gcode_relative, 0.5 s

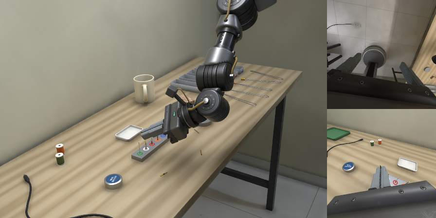R 599 -613 80, 41 -79 -46, -80 -55 25, 2. L 510 -53 366, 0 0 -100, 0 -100 0, 110. Camera 1218 -20 562, -69 -58 -43, -63 78 -5

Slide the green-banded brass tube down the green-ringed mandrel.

T1 G91 G1 X6.6 Y-6.4 Z-6.0 A2.4 B-12.5 C-5.5 S0.0
